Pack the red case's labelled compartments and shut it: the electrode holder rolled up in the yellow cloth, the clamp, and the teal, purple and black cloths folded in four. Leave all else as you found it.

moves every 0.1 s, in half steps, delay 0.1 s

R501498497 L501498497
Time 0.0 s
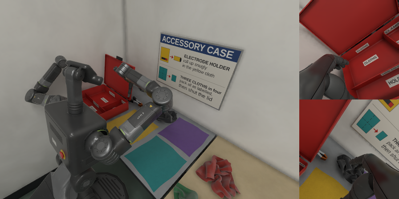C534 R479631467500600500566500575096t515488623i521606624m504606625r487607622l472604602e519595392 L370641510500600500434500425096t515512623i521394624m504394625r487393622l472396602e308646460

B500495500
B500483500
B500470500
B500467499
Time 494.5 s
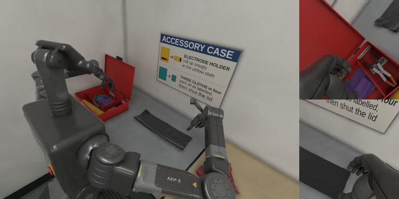C534 R565645403460591513558514581059t515510624i521584626m504584625r487584622l472587610e552617303 L421645495479598504423486438051t515486624i521420625m504419625r487420622l472418610e339606452

L442528558506482506500t500499500i500501500m500501500r500501500
L442528558506482506500t500496500i500502500
L439526558508484505500t500501500i499500500m500499500
L442526556508484505500i499500500m500501500
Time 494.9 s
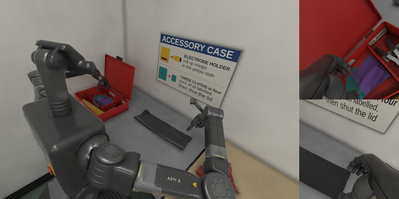C534 R565645403460591513558514581059t515510624i521584626m504584625r487584622l472587610e552617303 L406652509474596505433485428047t515483624i521422625m504421625r487421622l472418610e335605449

L448522550505486504500i500499500
L459518541505488504500i501500500
L471512529504492502500
L485506514
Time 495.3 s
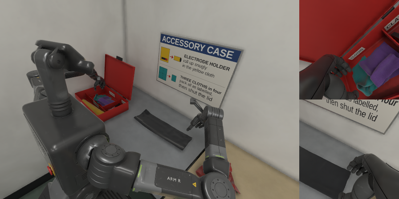C534 R565645403460591513558514581059t515510624i521584626m504584625r487584622l472587610e552617303 L397656518471596506439486422048t515485624i521421625m504421625r487421622l472418610e335605448

L495500503501498502500
hold
hold
hold
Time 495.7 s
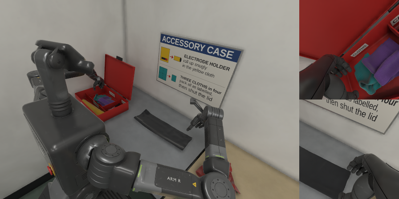C534 R565645403460591513558514581059t515510624i521584626m504584625r487584622l472587610e552617303 L395657521470595506441486420048t515485624i521422625m504421625r487421622l472418610e335605449

hold
L501498497
L502498496
L502498496
L502498496
hold
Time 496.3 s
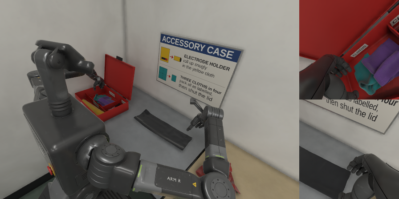C534 R565645403460591513558514581059t515510624i521584626m504584625r487584622l472587610e552617303 L395657520470595506441486420048t515485624i521422625m504421625r487421622l472418610e335605449

hold
hold
L499502498
L497506499
L496508500
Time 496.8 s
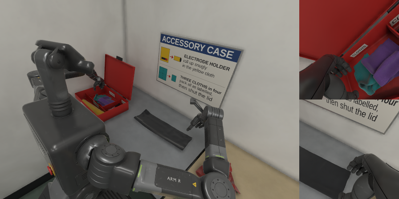C534 R565645403460591513558514581059t515510624i521584626m504584625r487584622l472587610e552617303 L395658520470595506441486420048t515485624i521422625m504421625r487421622l472418610e335605449

L496508500
L497508499
L497508499
L497508499
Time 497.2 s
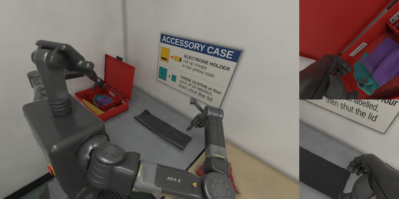C534 R565645403460591513558514581059t515510624i521584626m504584625r487584622l472587610e552617303 L395661521470595506441486420048t515485624i521422625m504421625r487421622l472418610e335606449

L497510499
L497510499
L497510499
L497508499
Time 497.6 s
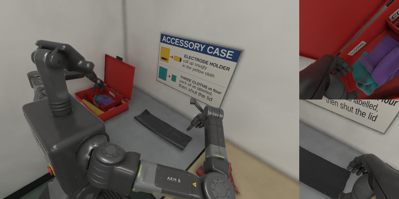C534 R565645403460591513558514581059t515510624i521584626m504584625r487584622l472587610e552617303 L394663521470595506441486420048t515485624i521422625m504421625r487421622l472418610e335606448

L497508499
L497508499
L497508499
L497510499
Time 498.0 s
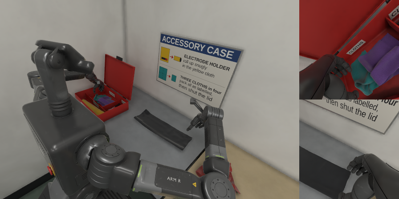C534 R565645403460591513558514581059t515510624i521584626m504584625r487584622l472587610e552617303 L394665521470595506441486420048t515485624i521422625m504422625r487421622l472418610e334606448

L497510499
L497510499
L497508499
L497508499
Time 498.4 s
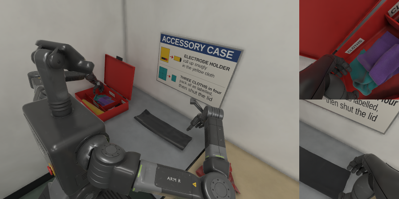C534 R565645403460591513558514581059t515510624i521584626m504584625r487584622l472587610e552617303 L393668521470595506441486420048t515485624i521422625m504422625r487421622l472418610e335606448

L497508499
L497508499
L497508499
L497510499
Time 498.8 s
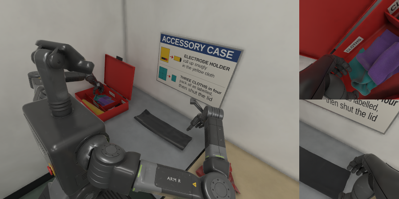C534 R565645403460591513558514581059t515510624i521584626m504584625r487584622l472587610e552617303 L392670521470595506441486420048t515485624i521422625m504422625r487421622l472418610e335607448

L497510499
L497508499
L497508499
L496508498
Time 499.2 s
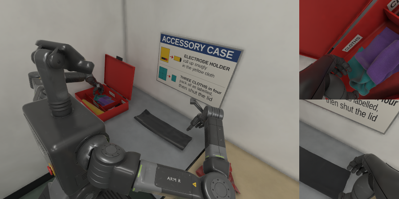C534 R565645403460591513558514581059t515510624i521584626m504584625r487584622l472587610e552617303 L392673522470595506441486420048t515485624i521422625m504422625r487421622l472418610e335607448

L496510498
L496508500
L497510502
L497508499
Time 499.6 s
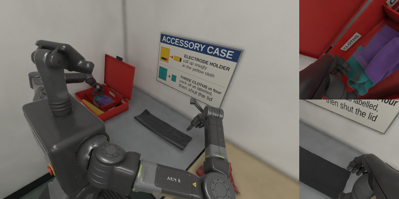C534 R565645403460591513558514581059t515510624i521584626m504584625r487584622l472587610e552617303 L391675522470595506441486420048t515485624i521422625m504422625r487421622l472418610e335607448

L497510499
L497508499
L497508499
L497508499
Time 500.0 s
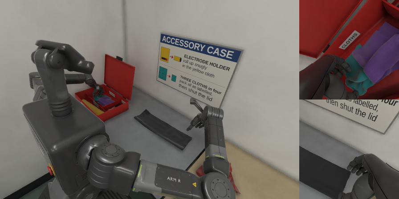C534 R565645403460591513558514581059t515510624i521584626m504584625r487584622l472587610e552617303 L390677522470595506441486420048t515485624i521422625m504422625r487421622l472418610e335608449

L499506498
L499502498
hold
hold
Lr500504500l500504500
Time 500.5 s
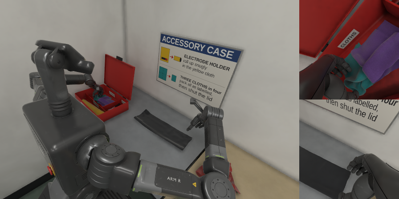C534 R565645403460591513558514581059t515510624i521584626m504584625r487584622l472587610e552617303 L390679522470595506441486420048t515485624i521422625m504422625r487421622l472418610e335608449

Lt500495500i499503500m500501500r500506500l500506500
Lt500499500i500502500r500502500l500500499
Lt500497500r500503500l500503500
Lt501490499i500505500m500503500r500503500l500503500
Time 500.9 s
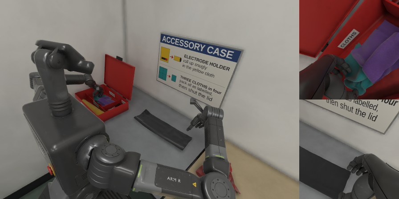C534 R565645403460591513558514581059t515510624i521584626m504584625r487584622l472587610e552617303 L390679522470595506441486420045t515482624i521424625m504422625r487425622l472422609e335608449

Lt500499500i500501500m500500501r500501500l500502500
Lt500495500i500504500m500502500r500503500l500503500
Lt499502500i500501500r500500499l501500500
Lt500499500m500501500r500502500l500503500
Lt500492499i500504500m500503500r500503500l500503500
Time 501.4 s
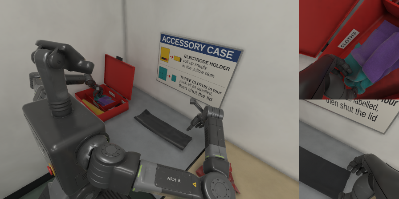C534 R565645403460591513558514581059t515510624i521584626m504584625r487584622l472587610e552617303 L390679522470595506441486420037t515478624i521427625m504425625r487428621l473426609e335608449

Lt500498500i500503500m500504500r500502500l500502500
Lm500505500
Lt500501500i500501500m500501500r500503500l500503500
Lt500492499i500504499m500501500l500504500
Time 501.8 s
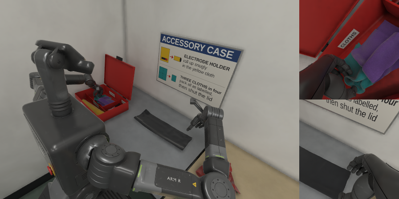C534 R565645403460591513558514581059t515510624i521584626m504584625r487584622l472587610e552617303 L390679522470595506441486420030t515475624i521430625m504429625r487430621l472428609e335608449

Lt501486497i500508498m500502499r500503500
Lt501487497r500502500
Lt501487496i499507499m500504499r500502500l500502500
Lt501491497i499505499m500504499r500503500l500503500
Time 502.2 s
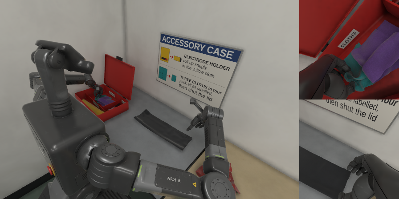C534 R565645403460591513558514581059t515510624i521584626m504584625r487584622l472587610e552617303 L390679522470595506441486420011t516461621i521439623m504431624r487434622l472432609e335608449

Lt501493498i500505499m500504499
Lt500495499i500504499m500504500r500503500l500503500
Li500505499
Lt500495499m500503500r500503500l500502500
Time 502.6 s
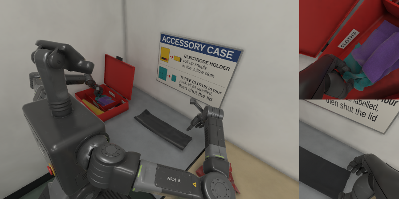C534 R565645403460591513558514581059t515510624i521584626m504584625r487584622l472587610e552617303 L390679522470595506441486420003t517456620i521441623m504435624r487437622l472435609e335608449

Lt500494498i500506498m500503499r500503500l500503500
Li500507498
Lt500494498m500503500r500502500
hold
Lt500493498r500501500l500501500
